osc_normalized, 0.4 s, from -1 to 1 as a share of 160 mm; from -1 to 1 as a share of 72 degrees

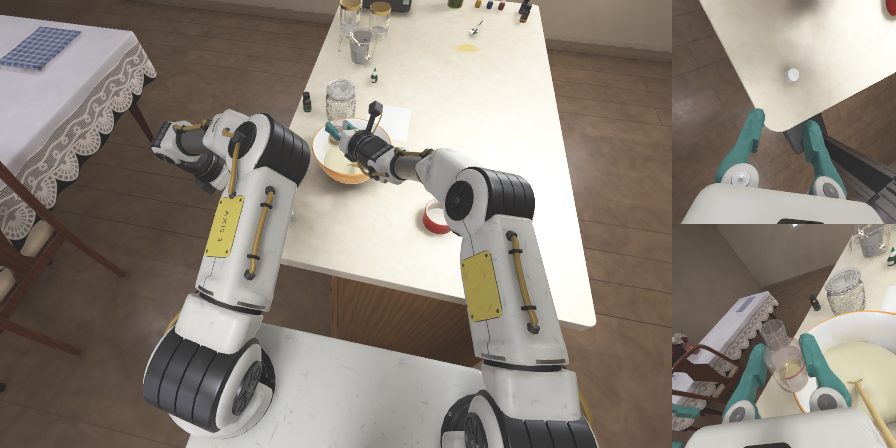R 672 150 212, 70 67 -23, 61 -74 -29, 33. L 480 345 155, 20 -42 -88, -61 -76 22, 42. Camera 13 16 818, 53 11 -84, 21 -98 0

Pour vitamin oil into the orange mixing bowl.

[0.038, -0.035, 0.086, -0.116, -0.143, 0.065, 1.00, 0.000, 0.000, 0.000, 0.000, 0.000, 0.000, -0.17]
